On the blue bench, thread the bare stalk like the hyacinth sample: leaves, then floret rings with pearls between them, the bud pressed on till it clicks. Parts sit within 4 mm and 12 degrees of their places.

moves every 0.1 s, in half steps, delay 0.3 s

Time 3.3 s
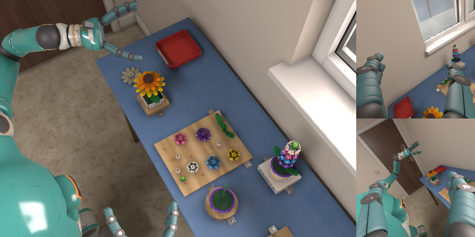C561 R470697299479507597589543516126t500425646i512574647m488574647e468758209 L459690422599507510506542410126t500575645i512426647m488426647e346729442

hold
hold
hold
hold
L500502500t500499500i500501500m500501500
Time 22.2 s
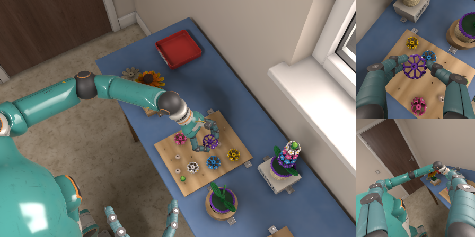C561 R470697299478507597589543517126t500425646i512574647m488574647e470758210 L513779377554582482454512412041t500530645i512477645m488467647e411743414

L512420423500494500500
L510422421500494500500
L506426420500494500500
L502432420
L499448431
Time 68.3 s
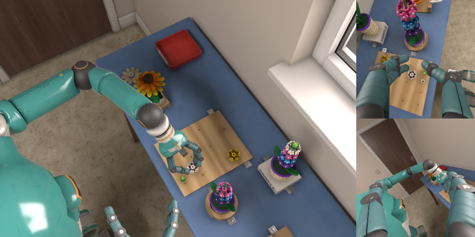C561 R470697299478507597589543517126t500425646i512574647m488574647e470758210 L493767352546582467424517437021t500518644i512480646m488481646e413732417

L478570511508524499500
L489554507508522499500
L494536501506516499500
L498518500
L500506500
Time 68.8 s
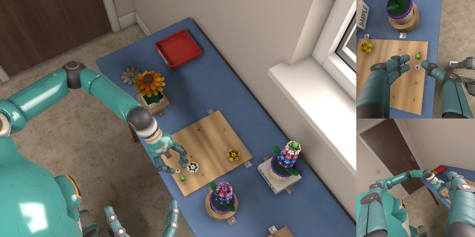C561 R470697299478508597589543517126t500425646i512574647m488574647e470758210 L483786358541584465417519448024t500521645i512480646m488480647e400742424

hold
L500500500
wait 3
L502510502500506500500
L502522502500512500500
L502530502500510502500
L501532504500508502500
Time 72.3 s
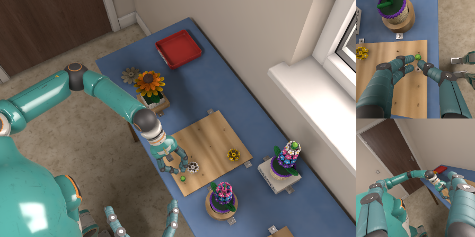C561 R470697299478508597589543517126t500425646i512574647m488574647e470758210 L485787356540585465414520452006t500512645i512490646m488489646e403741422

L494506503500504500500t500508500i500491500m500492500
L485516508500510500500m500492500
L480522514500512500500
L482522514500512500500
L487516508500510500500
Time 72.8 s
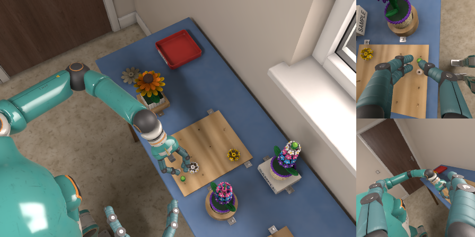C561 R470697299478507597589543517126t500425646i512574647m488574647e470758210 L486785355540585465415520451013t500516645i512486646m488486646e404741422

hold
hold
L500500500
hold
hold
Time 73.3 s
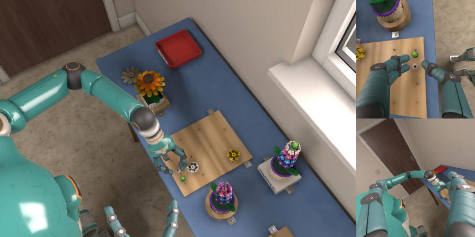C561 R470697299478508597589543517126t500425646i512574647m488574647e470758210 L482789358537585462411520459024t500521645i512480647m488480647e400743424

hold
L504512502
L505524505
L503532504
L503532504
L502530502
L502524500
L500514500502500500500
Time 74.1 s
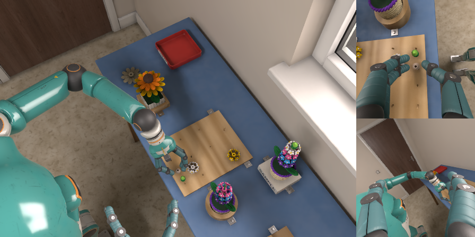C561 R470697299478508597589543517126t500425646i512574647m488574647e470758210 L483794358537585462411520459024t500521645i512480647m488480647e400745424

hold
L500502500
hold
Lt500497500i500504500m500505500
Lt500496500i500505500
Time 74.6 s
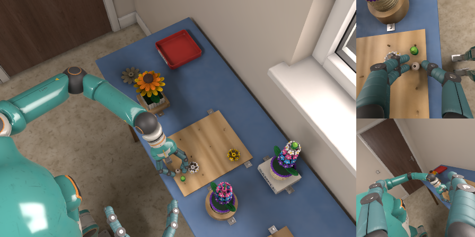C561 R470697299478508597589543517126t500425646i512574647m488574647e470758210 L483799359537585462411520459024t500521645i512480647m488480647e400747423

Lt500496500i500505500m500505500
Lt500496500i500505500m500505500
Lt500496500i500505500m500505500
Lt500496500
Lt500499499i500501499m500503498
Lt500496498i500502498m500505497
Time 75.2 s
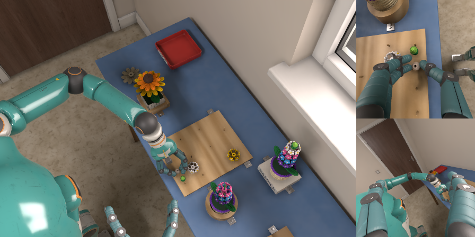C561 R470697299478508597589543517126t500425646i512574647m488574647e470758210 L483799359537585463411520459014t500516645i512485647m488485647e400747423

Lt500494497i500503498m500507497
Lm500506498
Lt500494498i500503500m500507498
Li500502500
Lm500508497
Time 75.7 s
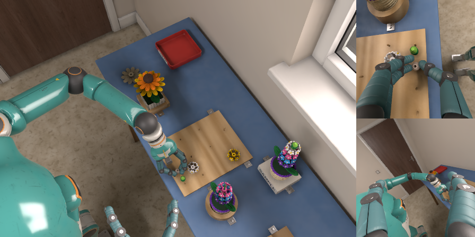C561 R470697299478508597589543517126t500425646i512574647m488574647e470758210 L483799359537585463411520459009t500514645i512489645m488487646e400747423

Lt500494498i500502499m500509497
hold
hold
L500494500m500510497
L500486500
L500472500
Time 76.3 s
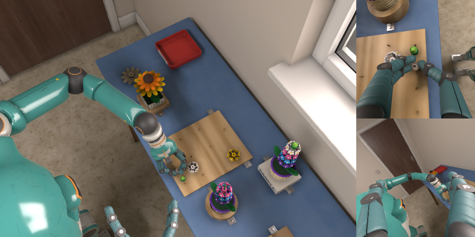C561 R470697299478508597589543517126t500425646i512574647m488574647e470758210 L483799359537585463411520459006t500513644i512493644m488486647e400747423

L502460498500498500500
L512446487500490500500
L521434474500480500500
L533424462500472500500
L540420457500468500500
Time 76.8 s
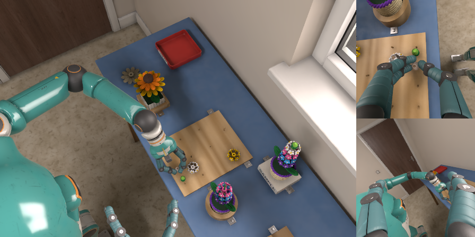C561 R470697299478508597589543517126t500425646i512574647m488574647e470758210 L483793359537585463412521458006t500513644i512493644m488486647e400744423

L546420455500472500500
L550422458500480500500
L554422458500484500500
L554422456500484500500
L556424457500482498500
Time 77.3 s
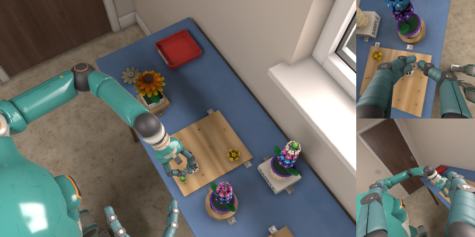C561 R470697299478507597589543517126t500425646i512574647m488574647e470758210 L492773350545585473424521439006t500513644i512493644m488486647e413734416

L558428457500478498500
L556434459500474500500
L549442462500474500500
L536458470500480498500
L523474481500488498500
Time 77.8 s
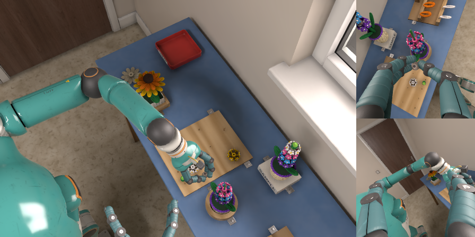C561 R470697299478508597589543517126t500425646i512574647m488574647e470758210 L508753338549585481435521427006t500513644i512493644m488486647e427720400

L511488491500494500500
L504494499
L502498500
hold
hold
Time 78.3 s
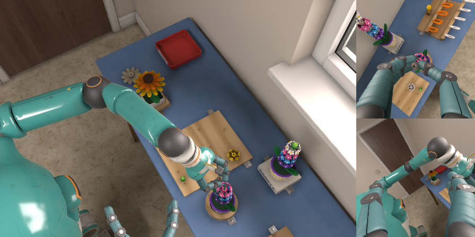C561 R470697299478508597589543517126t500425646i512574647m488574647e470758210 L517743332551585489448521417006t500513644i512493644m488486647e433712387

hold
Lm500511495
hold
hold
L509504491506498499500
L518506484512498500500
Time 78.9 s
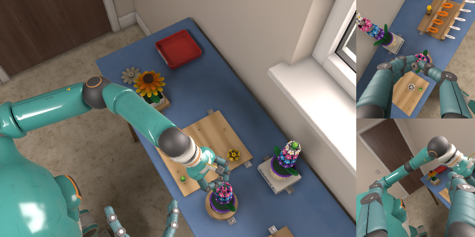C561 R470697299478508597589543517126t500425646i512574647m488574647e470758210 L517743332552585489448521417006t500513645i512493644m488487647e433711387

L518508484514500500500
L513510490510500499500
L504512497
L500512500
L500512500
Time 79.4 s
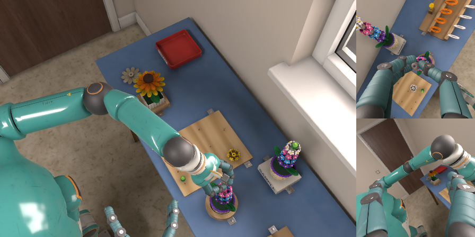C561 R470697299478507597589543517126t500425646i512574647m488574647e470758210 L520744329552585496448527419006t500513645i512493644m488487647e434710381

L500514498
L500522498
L500530500
L500532500
L500528500
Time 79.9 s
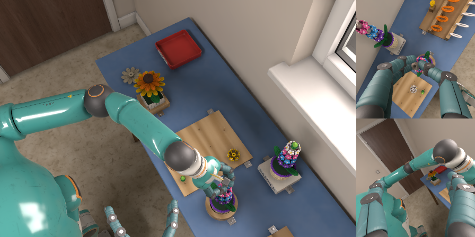C561 R470697299478508597589543517126t500425646i512574647m488574647e470758210 L520748329552585497449528419006t500513645i512493644m488487647e435711380

L500518500
hold
hold
hold
Lt500497499m500505498
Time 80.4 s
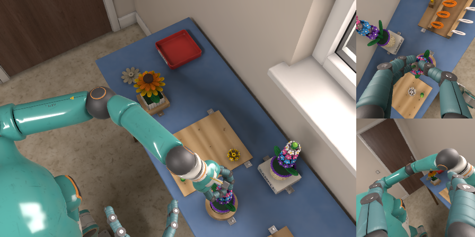C561 R470697299478508597589543517126t500425646i512574647m488574647e470758210 L520754329552585496448528419006t500513645i512493644m488487647e435715380

Lt500499500m500501500
Lt500502500i500498500m500499500
Lt500503500i500497500m500498500
Lt500504499i500495500m500497499
Lt500508500i500490501m500492499
Li500489502m500493500
Li500491502
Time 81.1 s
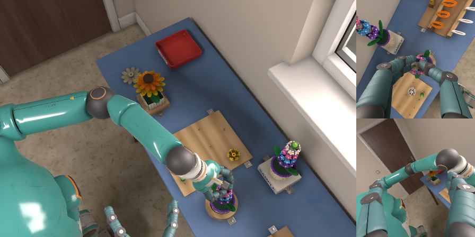C561 R470697299478508597589543517126t500425646i512574647m488574647e470758210 L520754329552585496448528419010t500515645i512492644m488485647e435715380

Li500494501
Li500496501
hold
hold
L491492509502500502500t500509500i500491500m500491500
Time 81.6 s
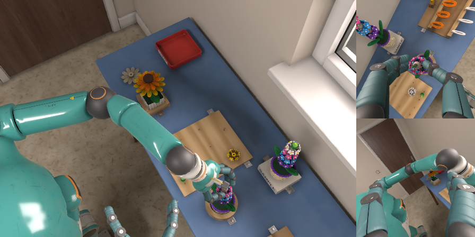C561 R470697299478508597589543517126t500425646i512574647m488574647e470758210 L520754329552585496448528419027t500523645i512480646m488478647e435715380

L481484522502502502500i500491500
L470484532500506500500
L463494540498510502500e478514564
L463516538496520501500
L470538532494528503500
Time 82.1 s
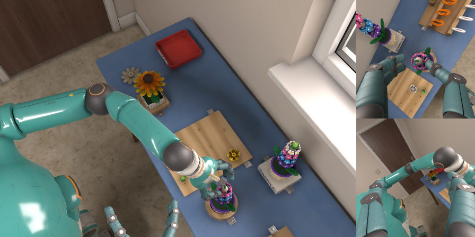C561 R470697299478507597589543517126t500425646i512574647m488574647e470758210 L518752332551586497447528420043t500531645i512471646m488470647e434714383

L474550531492532503500
L473552535492534503500
L473552541492534503500
L474550543492532503500
L476554545492532503500
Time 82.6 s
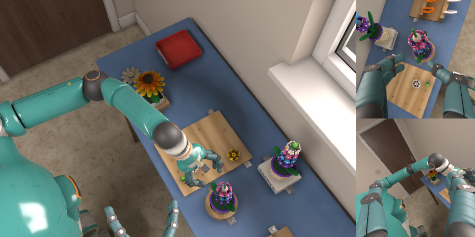C561 R470697299478507597589543517126t500425646i512574647m488574647e470758210 L509760341547586481430523432046t500532645i512469646m488469647e427722400

L476558547492534501500
L476562547492534501500
L478562544492532503500
L481560538492530503500
L482556534494528501500
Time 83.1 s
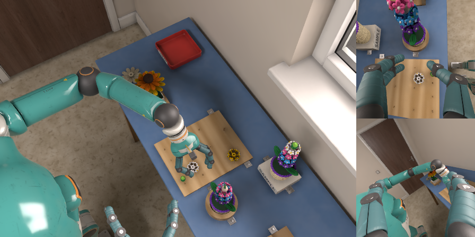C561 R470697299478508597589543517126t500425646i512574647m488574647e470758210 L501774353537585461412518456046t500532645i512469646m488469647e417733412

L485542524496520501500
L490526515498512500500
L497512506498506500500
L500506504500502500500
hold
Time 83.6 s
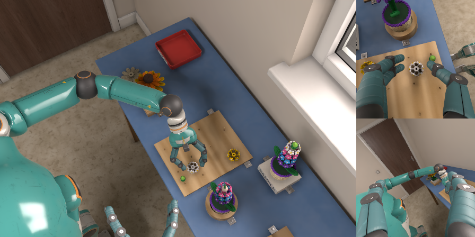C561 R470697299478508597589543517126t500425646i512574647m488574647e470758210 L496788361525582449404514476046t500532645i512469646m488469647e411743415

hold
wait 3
L500512500
L500524502
L500532502
L502532502
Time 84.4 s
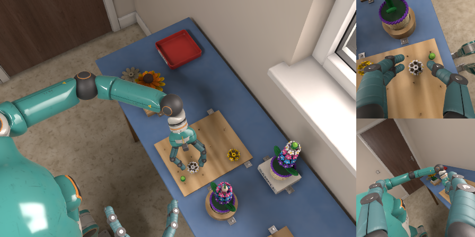C561 R470697299478508597589543517126t500425646i512574647m488574647e470758210 L496789362524582448404514478046t500532645i512469646m488469647e411744415

L502530500
L500526500
hold
hold
L500500500500502500500
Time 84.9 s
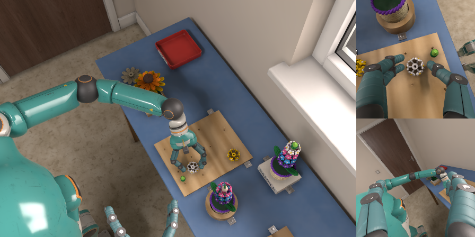C561 R470697299478508597589543517126t500425646i512574647m488574647e470758210 L496797362524582448403514478046t500532645i512469646m488469647e410747413

hold
hold
Lt500497501i500504500m500505500
Lt500489501i500511500m500511500
Lt500497500i500503500m500503500
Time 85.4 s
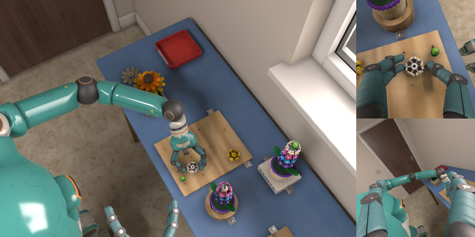C561 R470697299478508597589543517126t500425646i512574647m488574647e470758210 L496799362523582448403514479046t500532645i512469646m488469647e410748413

Lt500493498i500505499m500505499
Li500503499m500506498
Lt500496498i500502499m500505498
L500498500t500495499i500503499m500507498
L500484500i500502500
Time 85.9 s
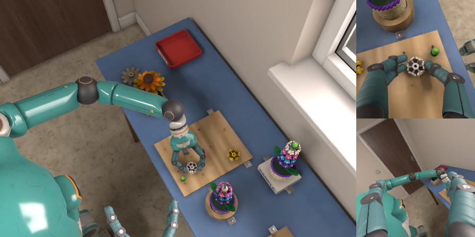C561 R470697299478508597589543517126t500425646i512574647m488574647e470758210 L496798362523582448403514479035t500527645i512476646m488473647e410748413

L502468498500498500500
L505450493500490500500
L508440483500482500500
L516436472500474500500
L520436466500468500500
L527428459500466500500
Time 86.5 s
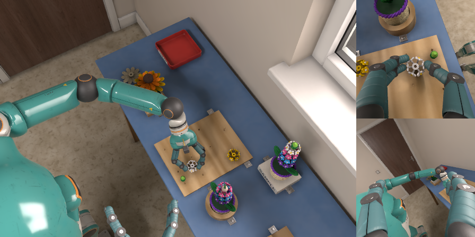C561 R470697299478507597589543517126t500425646i512574647m488574647e470758210 L496792362525582449404514476033t500526645i512479646m488473646e411745414

L532420456500468500500
L534416454500470500500
L536416454500470500500
L538414454498470500500
L540416457500472500500
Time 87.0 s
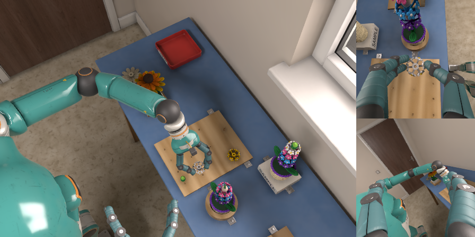C561 R470697299478507597589543517126t500425646i512574647m488574647e470758210 L503773352538582458414514450033t500526645i512479646m488473646e416735413

L539420459500472500500
L537430464500472500500e533454446
L528448473500478500500
L516468484500486500500
L509484493500492498500
